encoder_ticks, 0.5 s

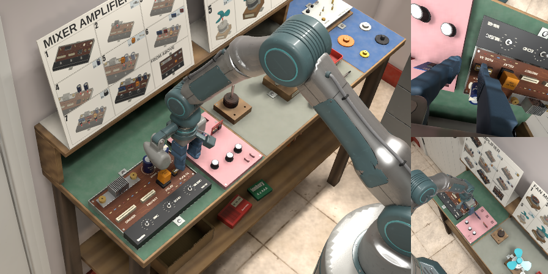R joints -4 50 98 0 33 6, 598 36 28, -1 0 -100, 5 100 0, 37. Torso joints 249. Base. Camera -42 876 1429, 36 -52 -77, -76 -64 8
2008,2613,3163,2052,2420,2116,37,249,0,0,2048

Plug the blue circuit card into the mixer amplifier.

2012,2574,3171,2048,2451,1914,19,249,0,0,2048
